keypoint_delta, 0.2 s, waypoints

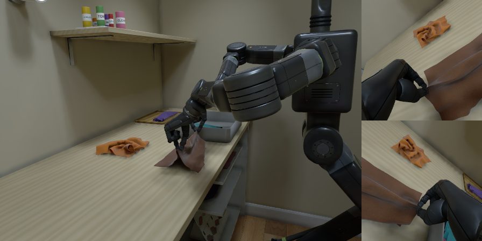R 65 310 1101, -2 100 -6, -93 0 37, 0, tips 15 41 123, 16 55 124, 7 45 63, -10 43 56, -22 41 51. L -14 308 876, 2 100 7, 93 0 -36, 0, tips 15 -38 125, 17 -52 126, 6 -45 63, -10 -43 56, -22 -42 51. Base. Camera 1191, 0 24 97, 100 2 0

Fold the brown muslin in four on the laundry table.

R508481496499500502499500502t503522490i504479490m500500500r500500500l500500500 L505480497503501498494500502t504469485i506529485m500500501r500501500l500500500 B500500500
